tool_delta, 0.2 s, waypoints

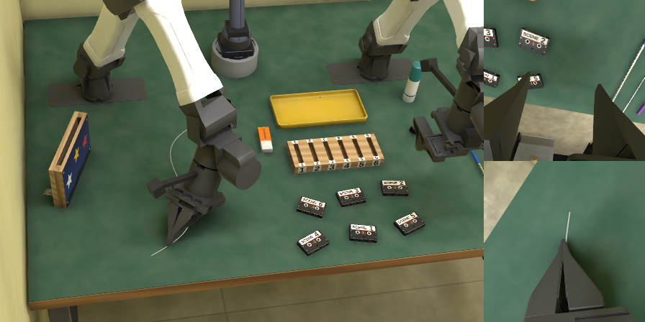R -46 1136 854, -28 86 -43, -84 0 54, 0. L 430 1026 1018, -2 100 1, 98 2 20, 75. Camera 1150, 5 73 68, 100 -7 0

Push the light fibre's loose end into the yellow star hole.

R500499500500500500501 L500500500
